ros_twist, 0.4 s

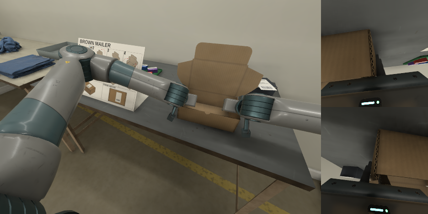R 709 -117 31, 78 1 -63, -1 100 1, 22. L 704 113 20, 77 0 -63, 0 100 0, 9. Base. Head 20 39. Camera 134 31 438, 73 27 -63, 35 -94 0

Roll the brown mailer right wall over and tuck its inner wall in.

right_twist: {linear: {x: 0.002, y: 0.001, z: -0.021}, angular: {x: 0.00, y: -0.06, z: 0.00}}
right_gripper: {position: 0.010}
left_twist: {linear: {x: 0.000, y: 0.000, z: 0.000}, angular: {x: 0.00, y: 0.00, z: 0.00}}
left_gripper: {position: 0.007}
cmd_vel: {linear: {x: 0.000, y: 0.000}, angular: {z: 0.000}}
head: {pan: 0.00, tilt: 0.00}
